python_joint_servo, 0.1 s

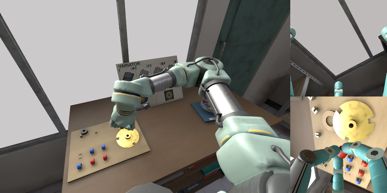R joints 97 39 -93 129 -142 106 91, 470 -143 129, 40 0 -91, -77 55 -34, 8, tips 0 -6 146, 13 7 146, -13 7 146. L joints 17 62 48 142 -132 93 -94, 398 391 413, 98 -20 -7, -21 -98 -5, 142, tips 0 82 147, 71 -41 147, -71 -41 147. Torso joints 356. Base. Head -30 36. Camera 101 -42 546, 70 -40 -59, -50 -87 0
right.servo_j([1.700, 0.677, -1.630, 2.255, -2.485, 1.852, 1.583])
right.gripper.move(0.008)
right.move_thumb(0.000, -0.006, 0.146)
right.move_index(0.013, 0.007, 0.146)
right.move_middle(-0.013, 0.007, 0.146)
left.servo_j([0.294, 1.088, 0.836, 2.486, -2.305, 1.629, -1.636])
left.gripper.move(0.142)
left.move_thumb(0.000, 0.082, 0.147)
left.move_index(0.071, -0.041, 0.147)
left.move_middle(-0.071, -0.041, 0.147)
torso.move(0.356)
base.move(0.000, 0.000, 0.000)
head.move(-0.519, 0.627)

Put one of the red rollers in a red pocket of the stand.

right.servo_j([1.701, 0.888, -1.604, 2.303, -2.457, 1.855, 1.579])
right.gripper.move(0.000)
right.move_thumb(0.000, -0.003, 0.144)
right.move_index(0.006, 0.004, 0.142)
right.move_middle(-0.005, 0.004, 0.142)
left.servo_j([0.293, 1.088, 0.836, 2.486, -2.306, 1.629, -1.636])
head.move(-0.518, 0.627)
